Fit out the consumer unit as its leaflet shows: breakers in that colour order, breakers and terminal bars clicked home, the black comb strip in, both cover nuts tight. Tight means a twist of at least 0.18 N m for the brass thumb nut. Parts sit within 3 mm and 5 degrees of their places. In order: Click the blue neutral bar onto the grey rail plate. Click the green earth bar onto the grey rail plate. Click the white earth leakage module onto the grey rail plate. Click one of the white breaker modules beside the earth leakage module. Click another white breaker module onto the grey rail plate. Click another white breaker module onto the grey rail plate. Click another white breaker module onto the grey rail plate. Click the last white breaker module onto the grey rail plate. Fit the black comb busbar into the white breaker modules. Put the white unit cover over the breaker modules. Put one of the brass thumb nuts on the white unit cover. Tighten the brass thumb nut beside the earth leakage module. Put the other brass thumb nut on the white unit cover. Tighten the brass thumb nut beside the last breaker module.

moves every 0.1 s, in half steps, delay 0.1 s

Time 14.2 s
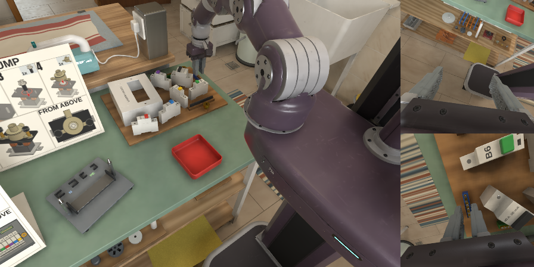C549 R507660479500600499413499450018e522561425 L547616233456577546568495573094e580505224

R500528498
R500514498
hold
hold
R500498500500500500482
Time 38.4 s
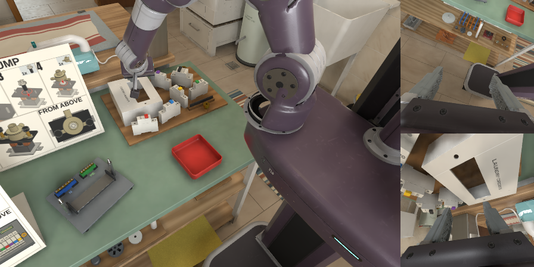C549 R458636440495579561401505485062e496537379 L547616233456577546568495573094e580505224

R554496550468520500500
R545496537472516500500
R538496531474514500500
R538496531474514502500
R545494535472514504500
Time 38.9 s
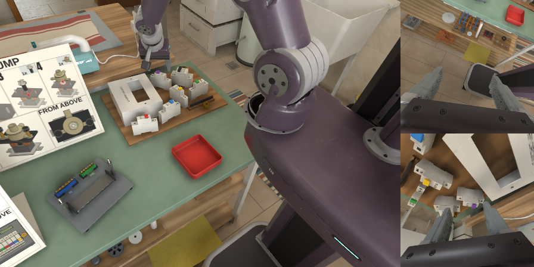C549 R470636453503593536400503501062e499530396 L547616233456577546568495573094e580505224

R551494542466516504500
R564498556462522507500
R573506565461524509500
R560522556473520508500
R541536537486512505500
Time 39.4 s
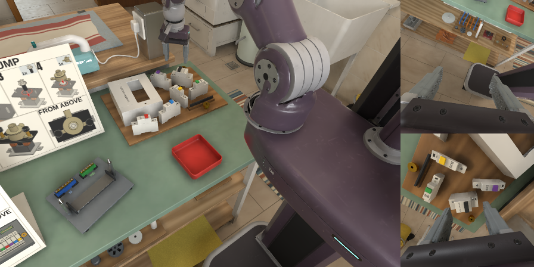C549 R487637468502600504402501519062e509536414 L547616233456577546568495573094e580505224

R519526517496506502500
hold
hold
hold
R502500498
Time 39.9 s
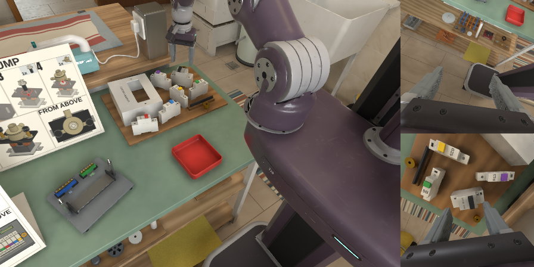C549 R490641471500600500403500523062e513544419 L547616233456577546568495573094e580505224

R502500500
hold
hold
hold
R500516496
R500536496
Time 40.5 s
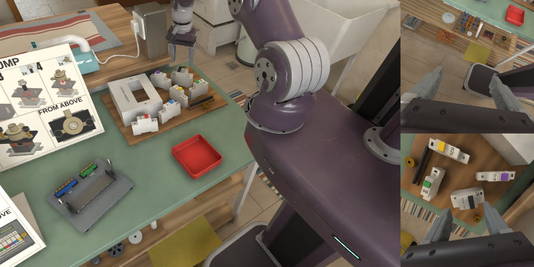C549 R490642471500600500403500523062e513544419 L547616233456577546568495573094e580505224

R500546498
R500548498
R500540498500498502500
R502528498
R502514500
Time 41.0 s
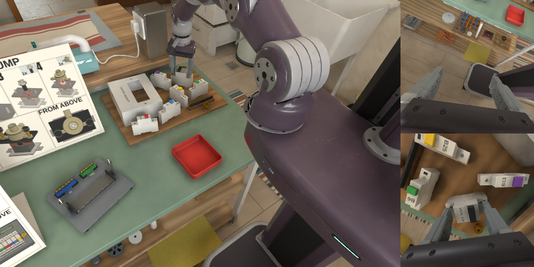C549 R490654471500600499402500522062e512554421 L547616233456577546568495573094e580505224

hold
hold
R502496498500500500460
R502498498500500500460
R500498498500500500460
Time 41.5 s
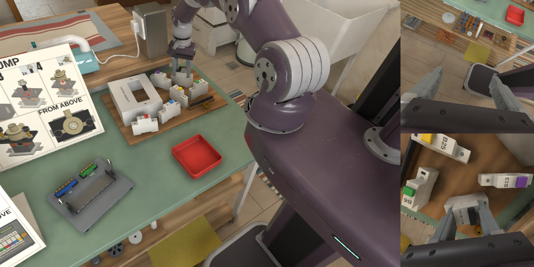C549 R490655471500600499402500522044e512555421 L547616233456577546568495573094e580505224

R500498498500500500490
R500498498500500500490
R502498498500500500490
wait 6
R502496498
hold
R500496498
hold
hold
R502462498502498500500
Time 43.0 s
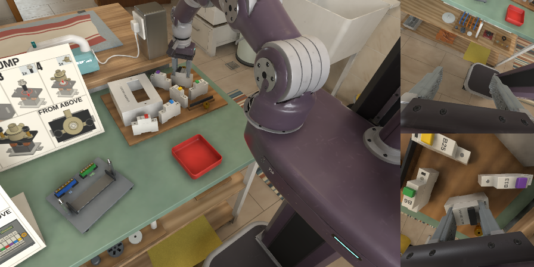C549 R490655471500600499402500522044e512555421 L547616233456577546568495573094e580505224

R502426498506494500500
R502396498512488495500
R501382492518484493500
R484384473525474490500
R462400449531464486500
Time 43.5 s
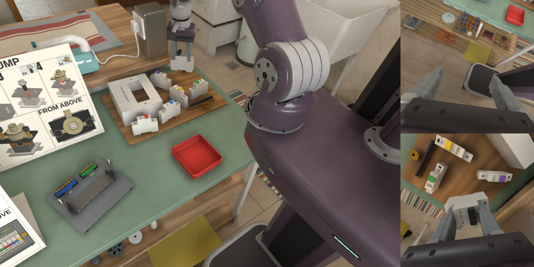C549 R490636470502600509401501514044e512536415 L547616233456577546568495573094e580505224

R445418434535458483500
R435428429537454483500
R431436427537450483500
R430440425535448483500
R428442423533448484500
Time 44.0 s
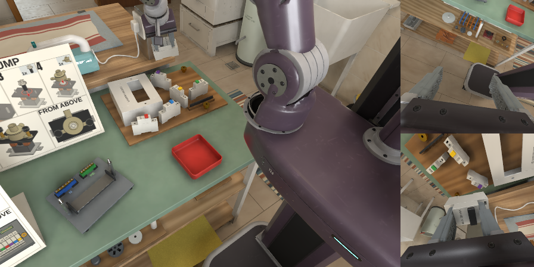C549 R473612452504588546406519473044e506515391 L547616233456578546568495573094e580505224

R426442419529446482500
R426448413521444480500e489470433 Le500500502
R427458407513444481500
R429468403509442479500
R432476397504442478500
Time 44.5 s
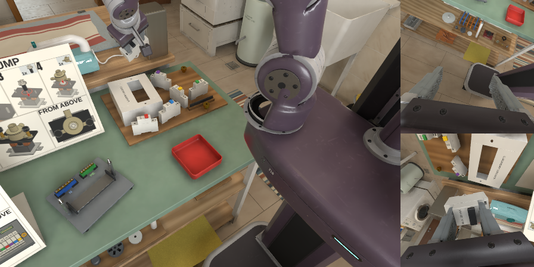C549 R453599427489577563435542437044e504507371 L547616233456577546568495573094e580505224

R438488390502442478500
R442498386498442478500
R447510383492442476500
R455522381486442473500
R464530386480444471500
